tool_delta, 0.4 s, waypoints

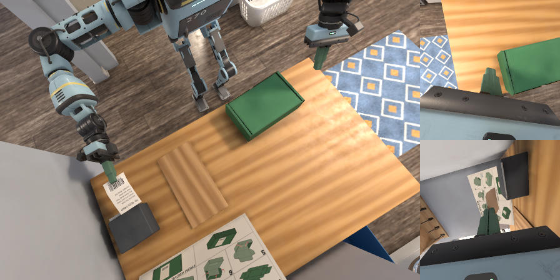R -361 600 36, 48 3 -88, -1 100 3, 0. L 315 572 403, 6 89 -46, -99 0 -13, 0. Base. Camera 1581, -8 96 26, 100 8 0

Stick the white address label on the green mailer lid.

R339500489500498500500 L500500500 B500500500
